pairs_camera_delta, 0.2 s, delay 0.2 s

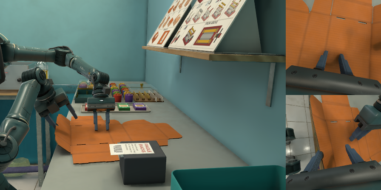R -293 97 1025, 33 74 58, 86 -49 14, 71. L -164 131 1093, 8 96 -28, -98 2 -21, 34. Base. Camera 361, 4 -98 -19

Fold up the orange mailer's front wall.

R: position x=+42 y=-16 z=+8 rotation rx=+0.1 ry=+0.5 rz=-0.4 grip=-31 | L: position x=-4 y=+8 z=-1 rotation rx=+0.1 ry=+0.1 rz=+0.6 grip=+1 | base forward=+0 left=+0 turn_left=+0.0
